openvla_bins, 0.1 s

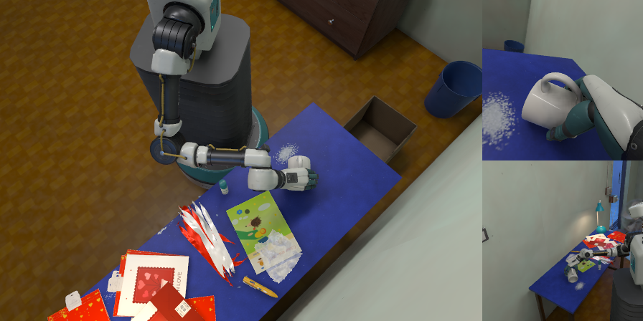R 213 55 1227, 28 10 96, 96 -10 -27, 80, tips 15 1 126, 21 96 127, 4 96 126, -12 97 122, -27 97 106. Camera 1205, -5 -39 -92

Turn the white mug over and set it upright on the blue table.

128 127 127 115 130 132 207 128 125 127 128 129 127 128 129 128 128 127 128 128 128 128
